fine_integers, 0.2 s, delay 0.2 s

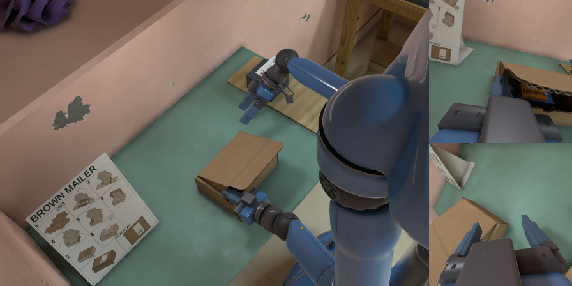R 555 -141 128, 33 64 -70, 57 -72 -39, 90. L 437 125 98, 97 -6 -24, -6 -100 1, 2. Base. Camera 23 555 1195, 41 -41 -81, -80 -60 -10
55466,-14097,12825,-23781,-6357,-6956,8970,43678,12458,9750,24419,-676,19103,173,0,0,0

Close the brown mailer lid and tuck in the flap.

54155,-4536,12133,-19522,-9317,-6070,8970,43685,12490,9677,24453,-648,19036,0,-5,5,1
